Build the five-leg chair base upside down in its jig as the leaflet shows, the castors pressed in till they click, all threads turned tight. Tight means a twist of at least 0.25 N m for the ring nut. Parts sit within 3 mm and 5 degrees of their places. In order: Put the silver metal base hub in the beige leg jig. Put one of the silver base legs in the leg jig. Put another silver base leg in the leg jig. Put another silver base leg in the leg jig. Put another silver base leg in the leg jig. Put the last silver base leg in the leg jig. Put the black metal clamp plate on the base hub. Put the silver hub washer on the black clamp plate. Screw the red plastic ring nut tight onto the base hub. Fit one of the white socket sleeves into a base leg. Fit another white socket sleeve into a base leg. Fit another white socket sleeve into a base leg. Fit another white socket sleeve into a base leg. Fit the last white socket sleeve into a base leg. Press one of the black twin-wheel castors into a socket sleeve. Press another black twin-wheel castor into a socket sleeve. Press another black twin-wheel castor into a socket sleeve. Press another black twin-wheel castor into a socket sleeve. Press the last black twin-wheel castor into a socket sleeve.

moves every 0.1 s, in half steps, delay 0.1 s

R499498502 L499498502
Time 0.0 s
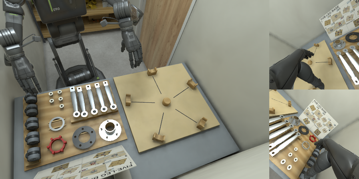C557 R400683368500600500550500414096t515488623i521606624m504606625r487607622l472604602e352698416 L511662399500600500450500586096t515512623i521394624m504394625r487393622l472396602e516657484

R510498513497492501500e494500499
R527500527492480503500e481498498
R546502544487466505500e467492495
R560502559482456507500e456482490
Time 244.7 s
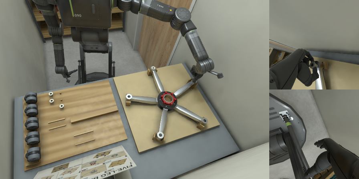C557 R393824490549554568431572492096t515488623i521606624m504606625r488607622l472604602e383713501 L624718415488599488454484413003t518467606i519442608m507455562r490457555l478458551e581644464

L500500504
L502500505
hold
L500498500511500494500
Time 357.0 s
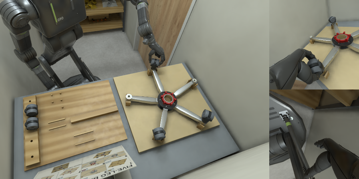C557 R368824439483554582459572444096t515488623i521606624m504606625r488607622l472604602e353713439 L558708437497596473402502518043t513483624i524425625m506424625r490457556l478458551e525655533

L495542482e500512485
L495542482e500510489
L494538484e498510495
L494522493e498504504
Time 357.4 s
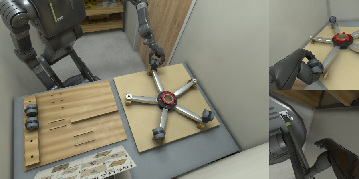C557 R368824439483554582459572444096t515488623i521606624m504606625r488607622l472604602e353713439 L558709437496596473402501518043t512484624i523426625m506426624r490457556l478458551e525655532

L494508499
L494504499
hold
hold
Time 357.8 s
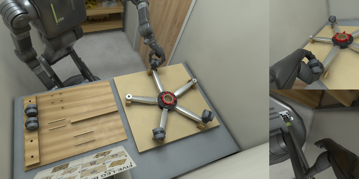C557 R368824439483554583459572445096t515488623i521606624m504606625r488607622l472604602e353713439 L558708437496596474402501519043t513484624i524426625m506425625r490457556l478458551e525654533

L495498496
L498494495
L501492494
hold
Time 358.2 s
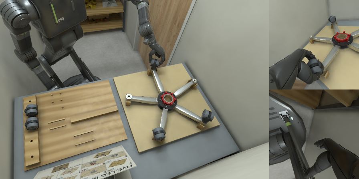C557 R368824439483554583459572445096t515488623i521606624m504606625r488607622l472604602e353713440 L558708437495596474402500519043t513483624i524425625m506425625r490457556l478458551e525654533

hold
Lt503474494i499513497m500513496
Lt500500499i500501500m500501500
Lt500501500i500499500m500499500
Lt500501500i500498500m500498500
Lt501500500i500498500m500498500
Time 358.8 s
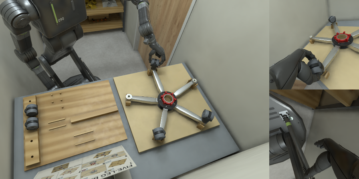C557 R368824439483554583459572445096t515488623i521606624m504606625r488607622l472604602e353713440 L558708437496596473402501519047t513486624i524424625m506424625r490457556l478458551e525654533

Lt501501500i500497500m500498500
Lt501507500i500493500m500493500r500502504l501502502
Lt501504500i500494500m500494500r500501503l500501502
Lt501501500i500498500m500498500r500502507l500501504
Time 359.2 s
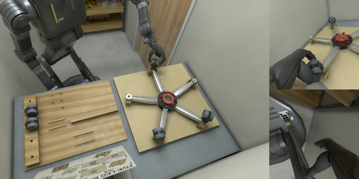C557 R368824439483554583459572445096t515488623i521606624m504606625r488607622l472604602e353713440 L558707437496596473402501519057t514490624i524418626m506418625r490458558l478459552e525654533

Lt501498500r500500504l500501503
L499492497r500500504l501502504
L499476497r500500502
L501454498r500500502l501501504
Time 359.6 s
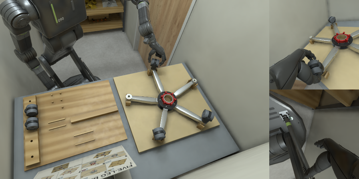C557 R368824439483554583459572445096t515488623i521606624m504606625r488607622l472604602e353713440 L558707437496596473402501519057t515490624i524417626m506418625r490459563l478460556e525654533

L501438498r500500502l500500502
L499436497r500501501
L499448497t500499500r500501501l500500501
L501468498
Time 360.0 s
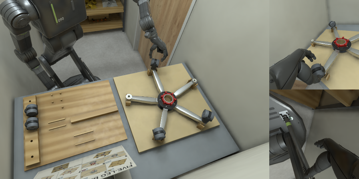C557 R368824439483554583459572445096t515488623i521606624m504606625r488607622l472604602e353713440 L558694437496596473402501519057t515489624i524417626m506418625r490459565l478461559e526649533

L501488498
L501496498
hold
hold
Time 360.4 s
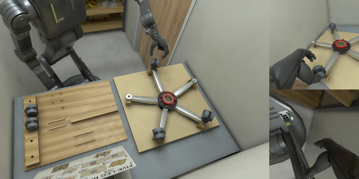C557 R368824439483554583459572445096t515488623i521606624m504606625r488607622l472604602e353713440 L558691437496596474402501519056t515489624i524417626m506418625r490460566l479461560e526649533

B500500498
B500500492
B500500482
B500500472
B500500463
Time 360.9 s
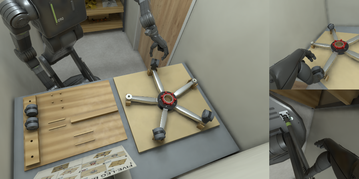C557 R367824440485554583457572446096t515488623i521606624m504606625r488607622l472604602e352713441 L557691434495596474402501521056t515489624i524417626m506418625r490460566l479461560e527649531

B500500456
B500500448
B500500440
B500500434
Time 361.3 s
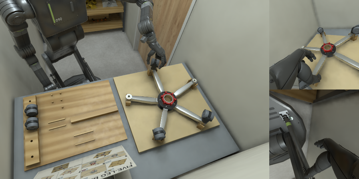C557 R363824445496554584451572451096t515488623i521606624m504606625r488607622l472604602e349713449 L551691415492596474406501534056t515489624i524417626m506418625r490460566l479461560e534649515

B500500429
B500500424
B500500420
B500500419
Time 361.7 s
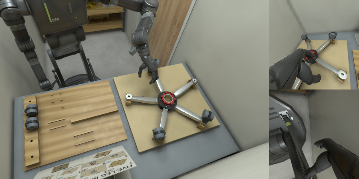C557 R358824457516554583441572465096t515488623i521606624m504606625r488607622l472604602e344713466 L533691383486596477417501555056t515489624i524417626m506418625r490460566l479461560e541649480

B500500418
B500500418
B500500419
B500500421
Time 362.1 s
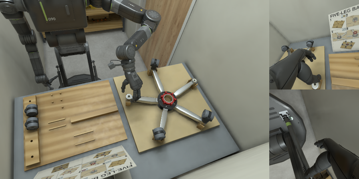C557 R356824469534554577434572478096t515488623i521606624m504606625r488607622l472604602e344713478 L511691359481596481430501572056t515489624i524417626m506418625r490460566l479461560e540649456

B500500425
B500500428
B500500435
B500500440
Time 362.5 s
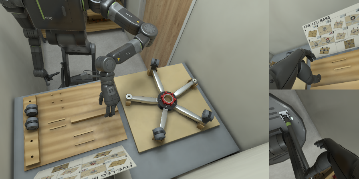C557 R357824482552554566431572495096t515488623i521606624m504606625r488607622l472604602e348713496 L479691337477596486451501587056t515489624i524417626m506418625r490460566l479461560e530649421

B500500448
B500500455
B500500463
B500500472
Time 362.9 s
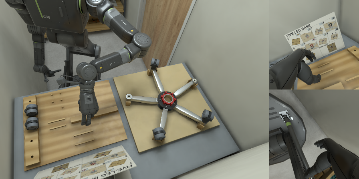C557 R359824489561554559431572505096t515488623i521606624m504606625r488607622l472604602e351713503 L460691329475596489463501593056t515489624i524417626m506418625r490460566l479461560e523649408

B500500482
B500500491
hold
hold
